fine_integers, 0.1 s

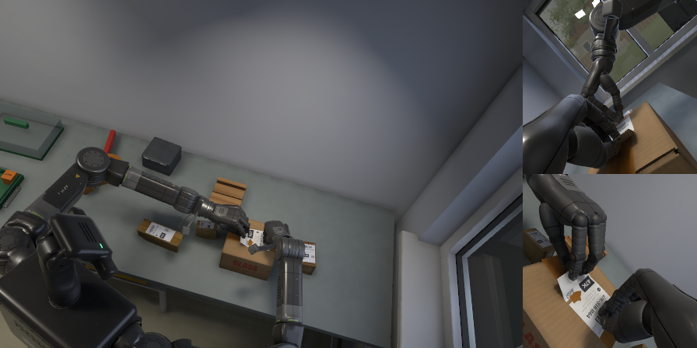R 582 -237 139, 10 9 -99, 74 66 14, 0, tips 14 39 124, 22 48 125, 4 49 125, -12 51 121, -28 53 110. L 551 -157 141, 26 -56 -78, -25 75 -62, 0, tips 16 -40 124, 22 -51 125, 4 -50 124, -12 -46 121, -27 -50 109. Base. Camera -140 -444 1387, 59 24 -77, 54 -82 16
58183,-23704,13909,12529,28162,1936,0,1385,3911,12377,2165,4822,12490,395,4942,12474,-1242,5123,12136,-2800,5323,10951,55124,-15669,14148,-4795,27787,-9472,0,1559,-3975,12387,2179,-5054,12492,450,-5031,12406,-1198,-4647,12130,-2718,-4972,10948,0,0,0

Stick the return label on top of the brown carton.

57949,-22962,12968,12527,28166,1910,0,1423,4313,12250,2186,4954,12496,396,4924,12466,-1242,5118,12138,-2791,5320,10952,55075,-15621,14018,-4793,27819,-9453,0,1575,-5517,11802,1979,-4054,11992,450,-4831,12306,-1141,-4370,12006,-2711,-4969,10949,4,-15,2
